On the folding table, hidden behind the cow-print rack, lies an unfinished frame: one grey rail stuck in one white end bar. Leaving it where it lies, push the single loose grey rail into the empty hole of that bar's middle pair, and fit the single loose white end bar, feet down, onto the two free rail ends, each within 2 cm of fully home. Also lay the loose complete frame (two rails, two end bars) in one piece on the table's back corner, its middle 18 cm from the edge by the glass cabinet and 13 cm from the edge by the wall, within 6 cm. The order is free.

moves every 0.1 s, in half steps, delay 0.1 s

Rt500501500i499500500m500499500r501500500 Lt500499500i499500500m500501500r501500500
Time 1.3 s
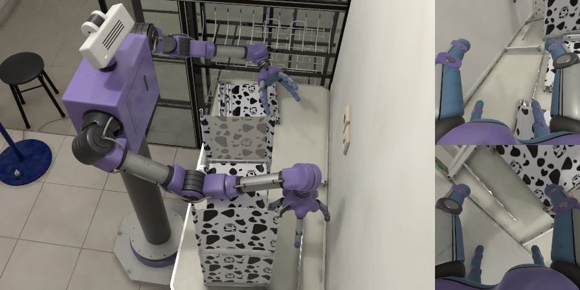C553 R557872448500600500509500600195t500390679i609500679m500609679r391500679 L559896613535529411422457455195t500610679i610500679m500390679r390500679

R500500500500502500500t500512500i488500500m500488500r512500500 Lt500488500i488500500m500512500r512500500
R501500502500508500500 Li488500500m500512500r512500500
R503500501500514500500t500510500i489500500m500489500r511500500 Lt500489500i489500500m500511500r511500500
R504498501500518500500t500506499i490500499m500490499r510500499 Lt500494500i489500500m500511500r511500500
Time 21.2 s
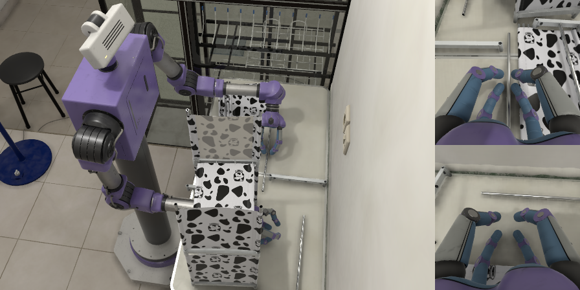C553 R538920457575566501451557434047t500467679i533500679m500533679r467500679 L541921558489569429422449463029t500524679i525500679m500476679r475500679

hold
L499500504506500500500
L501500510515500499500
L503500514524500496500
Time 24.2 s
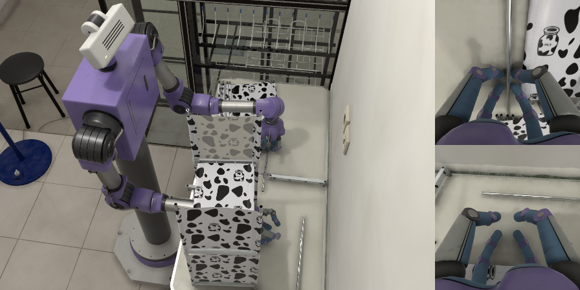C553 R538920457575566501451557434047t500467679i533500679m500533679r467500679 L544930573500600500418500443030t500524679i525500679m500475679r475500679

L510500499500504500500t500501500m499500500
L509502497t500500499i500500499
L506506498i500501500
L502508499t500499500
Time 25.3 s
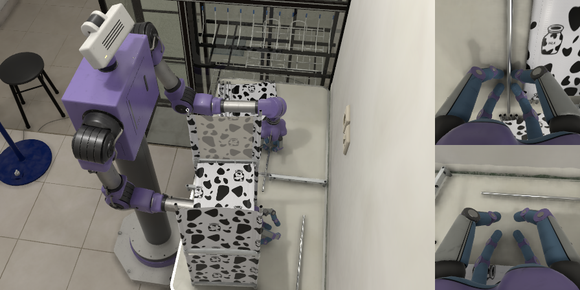C553 R538920457575566501451557434047t500467679i533500679m500533679r467500679 L546930573500600500417500445029t500524679i524500679m500476679r476500679

Lt500495500
Lt500495500i495500500m500505500r505500500
Lt500495500i495500500m500505500r505500500
Lt500495500i495500500m500505500r505500500
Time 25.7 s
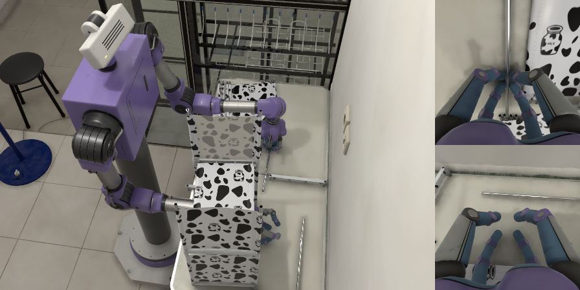C553 R538920457575566501451557434047t500467679i533500679m500533679r467500679 L545930573500600500417500445016t500517679i519500679m500481679r481500679

Lt500501500i495500500m500501500r505500500
Lt500498499i498500499m500502499r502500499
Lt500495497i494500496m500507496r506500496
L498506501t500493497i493500496m500508496r507500496
Li493501496r506499496
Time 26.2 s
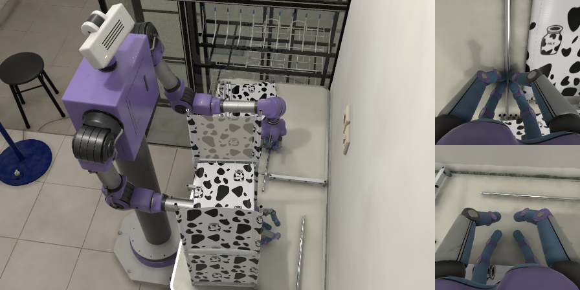C553 R538920457575566501451557434047t500467679i533500679m500533679r467500679 L545930573500600500417500445011t500515679i515499678m501484678r486501678

Lr504499498
Lt500496498i495502497m498505497r503498498
L498500501
L498496501
L500490500
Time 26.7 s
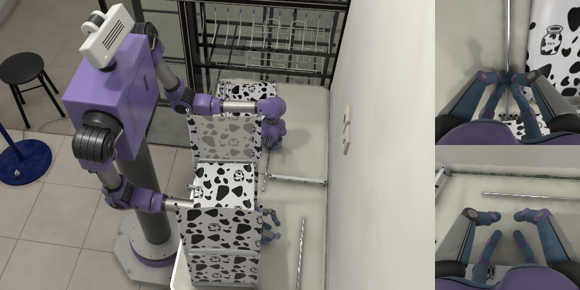C553 R538920457575566501451557434047t500467679i533500679m500533679r467500679 L545930573500600500417500445009t500514678i514499677m501486678r487501677

L501484502i496503498
L501480502
L500480500
L499478498
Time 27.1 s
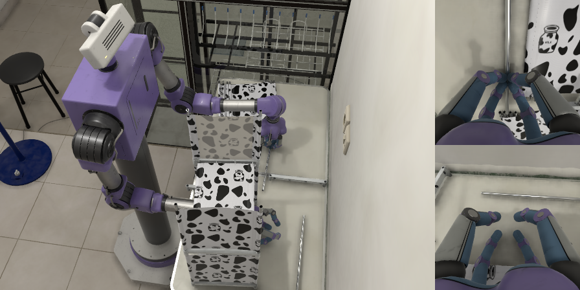C553 R538920457575566501451557434047t500467679i533500679m500533679r467500679 L545927573500600500417500445008t500514678i514499677m501486677r487501677

L500478500
L500486500t500496498i496504498m497504499r503497499
hold
hold
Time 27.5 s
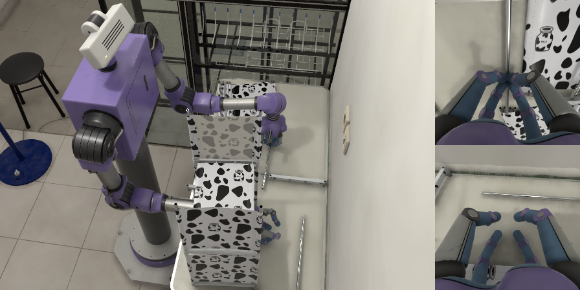C553 R538920457575566501451557434047t500467679i533500679m500533679r467500679 L545923573500600500417500445007t500513678i514499678m501486677r487501677

Lt500498498i495500497m499505497r505500497
hold
L499500498496500501500
L498500494492500503500
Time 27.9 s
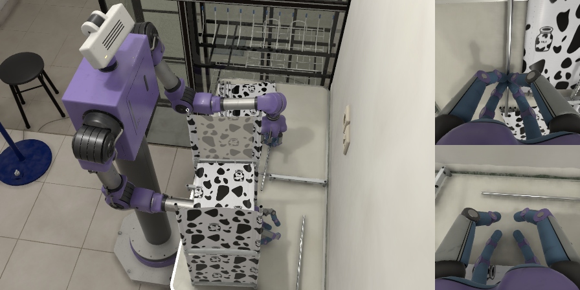C553 R538920457575566501451557434047t500467679i533500679m500533679r467500679 L545923573500600500417500445007t500513677i513500677m501487678r487501677

L497500492486500503500t500497499
L496500489482498502500
L494500489480498503500
L494500489480498505500
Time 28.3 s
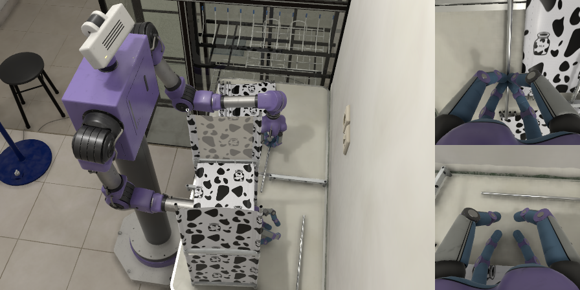C553 R538920457575566501451557434047t500467679i533500679m500533679r467500679 L545923571499600491417494444006t500513677i513500677m501487677r487501677

L496502489479498505500
L496502489478498503500
L495502487480498503500
L495500487482500504500
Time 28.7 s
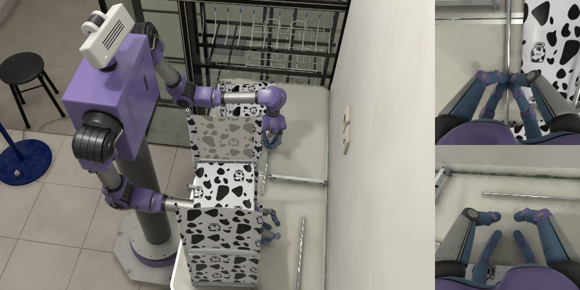C553 R538920457575566501451557434047t500467679i533500679m500533679r467500679 L544923568496597477418483445006t500512677i512500677m501487677r487501677

L497500491484500503500
L498500494488498502500
L497500497492498501500t500501500i499500500m499501499r501499499
L499500498t500501500
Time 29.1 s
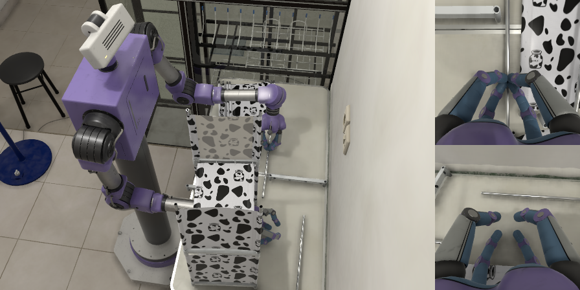C553 R538920457575566501451557434047t500467679i533500679m500533679r467500679 L543923566494594466419476446006t500512677i512500677m501487677r487501677

Lt500499500
Lt500498499i497500498m499503498r504499498
Lt500497499i496500498m499505498r505499498
hold
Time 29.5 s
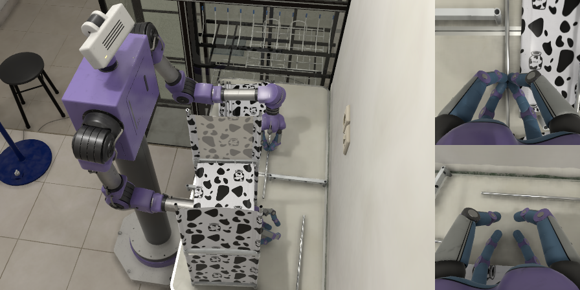C553 R538920457575566501451557434047t500467679i533500679m500533679r467500679 L543923565494593464419475447007t500513678i513500677m501486677r486501677

Lt500499500i499500500m499502499r502499499
Lt500500499i500499500
Lt500500499i500500499
hold
Lt500498499i497500498m499504498r504499498
